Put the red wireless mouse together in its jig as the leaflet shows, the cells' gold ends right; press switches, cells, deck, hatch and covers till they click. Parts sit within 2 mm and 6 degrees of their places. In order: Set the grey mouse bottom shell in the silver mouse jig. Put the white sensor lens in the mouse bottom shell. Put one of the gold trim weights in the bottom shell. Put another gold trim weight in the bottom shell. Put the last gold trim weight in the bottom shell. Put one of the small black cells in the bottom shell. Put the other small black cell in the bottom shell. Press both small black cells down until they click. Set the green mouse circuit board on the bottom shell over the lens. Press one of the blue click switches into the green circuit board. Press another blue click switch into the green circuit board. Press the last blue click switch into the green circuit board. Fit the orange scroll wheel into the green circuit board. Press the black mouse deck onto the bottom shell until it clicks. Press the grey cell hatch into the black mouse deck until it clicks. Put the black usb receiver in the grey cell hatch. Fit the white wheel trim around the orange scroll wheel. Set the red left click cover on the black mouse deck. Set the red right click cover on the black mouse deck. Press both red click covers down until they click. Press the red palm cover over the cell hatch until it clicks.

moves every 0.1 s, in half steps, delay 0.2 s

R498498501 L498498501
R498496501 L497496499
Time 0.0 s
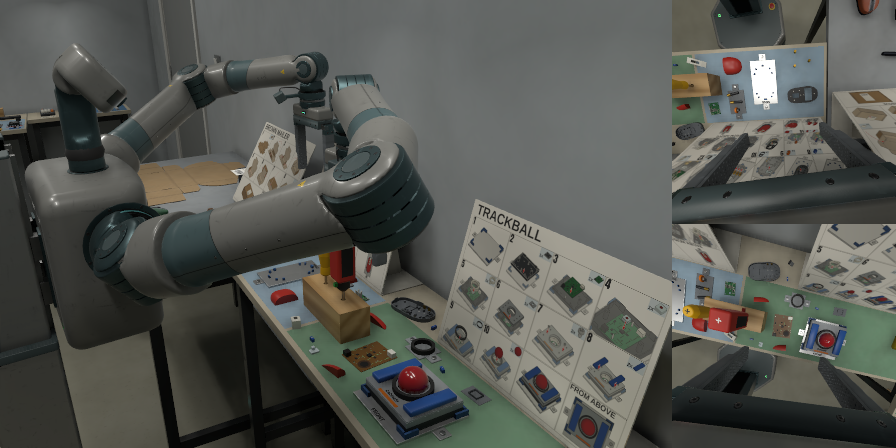C521 R507600485500600500551500414128e509547401 L485601613500600500448500586128e406546642

R497488499e503490503 L497488499e504490499
R497474499e503476503 L497474499e504478499
R496460499e503462501 L496460501e502462499
R496448499e501452504 L496448501e504454499
R496436501e501446504 L496438501e503448497
R498434501e502444506 L497436499e505446496
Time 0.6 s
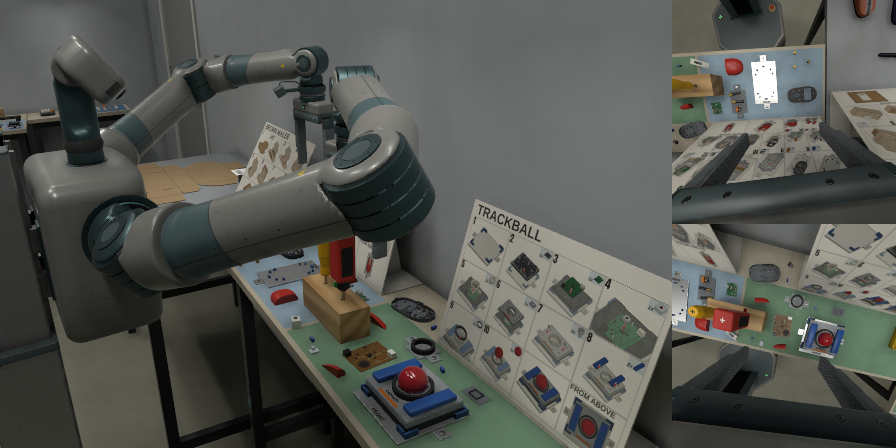C521 R507596485500600500551500414128e509544401 L485597613500600500448500586128e406543642

R498436501e501444504 L497436499e505446496
R497446499e501448504 L497444499e504450499
R497448499e501448504 L498446501e504452499
R498450501e503450503 L498450501e504454501
R498446501e503448503 L498448501e504450501
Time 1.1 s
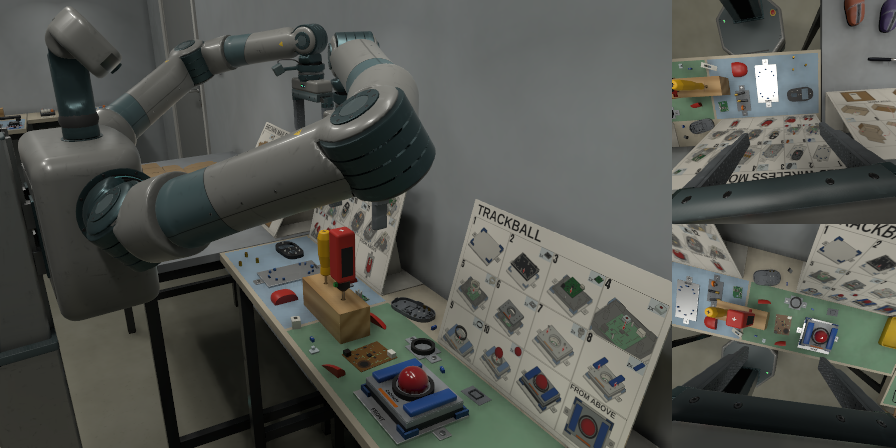C521 R507582485500600500551500414128e509530402 L485583613500600500448500586128e406529641

R498442501e503446503 L496444499e504446499
R496444499e503446503 L496444499e504446499
R496442499e501444504 L496442499e504446499
R496444499e501446504 L498444501e504448499
R498444501e501448504 L498446501e504450499
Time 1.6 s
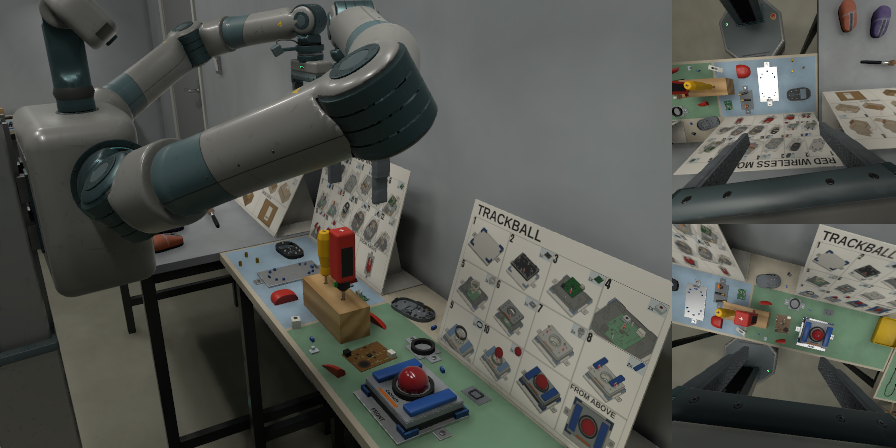C521 R507572485500600500551500414128e509521402 L485573613500600500448500586128e406520641

R498448501e503450503 L498448501e504452499
R498446501e503450503 L497446499e504450499
R497446499e503448503 L497446499e504450499
R497446499e503448503 L497444499e504450499
R497450499e503448503 L496450499e504452501
